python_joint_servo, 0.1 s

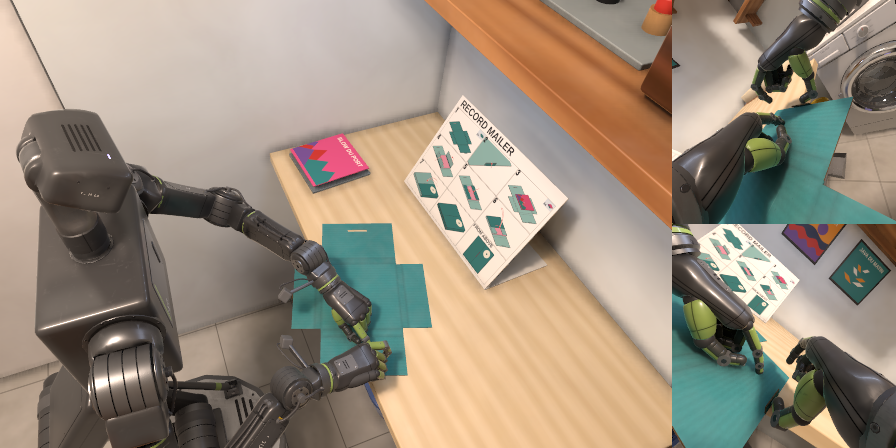R joints -5 27 -16 127 -4 -49 30, 466 -187 27, 53 6 -85, 84 10 53, 36, tips 13 12 112, 15 82 113, 6 44 74, -10 40 66, -21 39 60. L joints 41 21 -64 95 50 -37 -4, 464 -93 -15, 16 -34 -93, -42 82 -38, 0, tips 33 -77 96, 28 -110 122, 5 -40 64, -10 -37 59, -22 -37 54. Torso joints 423. Base. Camera 226 -638 1062, 22 63 -75, 94 -34 -1
right.servo_j([-0.091, 0.476, -0.285, 2.225, -0.075, -0.849, 0.531])
right.gripper.move(0.036)
right.move_thumb(0.013, 0.012, 0.112)
right.move_index(0.015, 0.082, 0.113)
right.move_middle(0.006, 0.044, 0.074)
right.move_ring(-0.010, 0.040, 0.066)
right.move_little(-0.021, 0.039, 0.060)
left.servo_j([0.715, 0.362, -1.110, 1.653, 0.871, -0.652, -0.075])
left.gripper.move(0.000)
left.move_thumb(0.033, -0.077, 0.096)
left.move_index(0.028, -0.110, 0.122)
left.move_middle(0.005, -0.040, 0.064)
left.move_ring(-0.010, -0.037, 0.059)
left.move_little(-0.022, -0.037, 0.054)
torso.move(0.423)
base.move(0.000, 0.000, 0.000)

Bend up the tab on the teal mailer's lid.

right.servo_j([-0.083, 0.454, -0.299, 2.214, -0.094, -0.852, 0.530])
right.gripper.move(0.035)
right.move_thumb(0.016, 0.013, 0.111)
right.move_middle(0.006, 0.044, 0.075)
left.servo_j([0.718, 0.357, -1.117, 1.644, 0.865, -0.670, -0.073])
left.move_thumb(0.032, -0.078, 0.094)
left.move_index(0.028, -0.101, 0.124)
left.move_middle(0.006, -0.040, 0.065)
left.move_ring(-0.010, -0.038, 0.058)
